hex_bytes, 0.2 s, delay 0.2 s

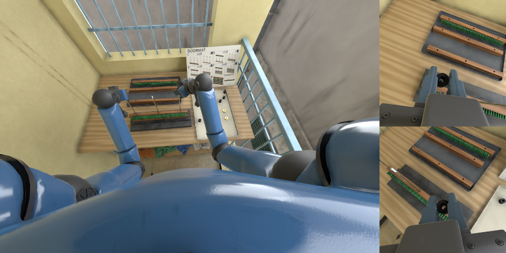R -66 541 484, -54 71 45, 64 0 77, 19. L -363 540 456, -19 71 68, 96 0 27, 21. Base. Camera 848, 0 90 44, 100 0 0

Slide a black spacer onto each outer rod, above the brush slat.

7E3802822800800800FEB7E57FB814800800800FFF800800800
